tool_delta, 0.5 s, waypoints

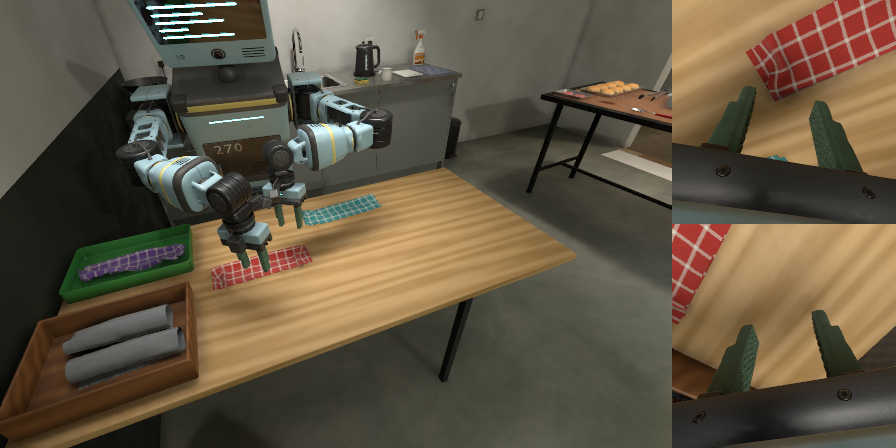R -220 544 587, 8 100 2, 94 -7 -33, 48. L -155 547 766, 5 100 -7, -94 6 32, 48. Base. Camera 681, -2 59 81, 100 4 0

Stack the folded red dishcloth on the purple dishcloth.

R500500500499500500500 L500500500500500500500 B503503579
